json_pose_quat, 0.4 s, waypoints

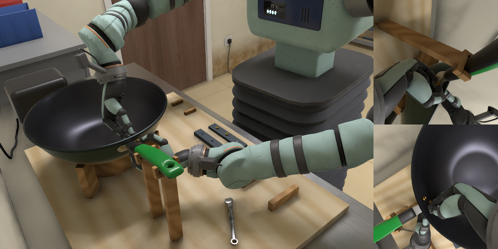R 577 -19 1017, 1 88 -47, 26 -45 -85, 0, tips 11 38 103, 18 42 105, 3 40 104. L 576 -2 1006, 31 -71 63, -58 38 72, 6, tips 14 -25 90, 15 -50 91, 5 -36 55. Base. Camera 831 485 1397, -52 -65 -56, -75 66 -7
{"right": {"position": [0.577, -0.019, 1.017], "rotation": [0.512, -0.849, -0.109, -0.069], "gripper": 0.000, "thumb": [0.011, 0.038, 0.103], "index": [0.018, 0.042, 0.105], "middle": [0.003, 0.040, 0.104]}, "left": {"position": [0.576, -0.002, 1.006], "rotation": [0.830, 0.431, 0.004, 0.353], "gripper": 0.006, "thumb": [0.014, -0.025, 0.090], "index": [0.015, -0.050, 0.091], "middle": [0.005, -0.036, 0.055]}, "base": [0.000, 0.000, 0.000]}

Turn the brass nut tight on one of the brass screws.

{"right": {"position": [0.577, -0.017, 1.016], "thumb": [0.014, 0.051, 0.098], "index": [0.016, 0.032, 0.101], "middle": [0.004, 0.038, 0.103]}, "left": {"position": [0.577, -0.001, 1.004], "rotation": [0.833, 0.489, 0.195, 0.171], "thumb": [0.014, -0.026, 0.090], "index": [0.014, -0.053, 0.091], "middle": [0.005, -0.036, 0.061]}}
